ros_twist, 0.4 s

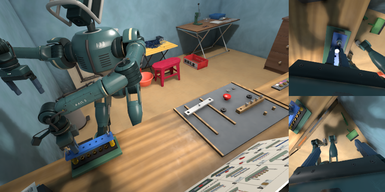R 329 -255 310, 0 0 -100, 0 -100 0, 110. L 503 -26 118, 0 -1 -100, -86 -50 0, 14. Base. Camera 826 359 623, -79 -13 -60, -7 99 -13

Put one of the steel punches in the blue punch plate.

right_twist: {linear: {x: 0.000, y: 0.000, z: 0.000}, angular: {x: 0.00, y: 0.00, z: 0.00}}
right_gripper: {position: 0.110}
left_twist: {linear: {x: 0.001, y: -0.002, z: -0.006}, angular: {x: 0.00, y: 0.00, z: 0.00}}
left_gripper: {position: 0.029}
cmd_vel: {linear: {x: 0.000, y: 0.000}, angular: {z: 0.000}}
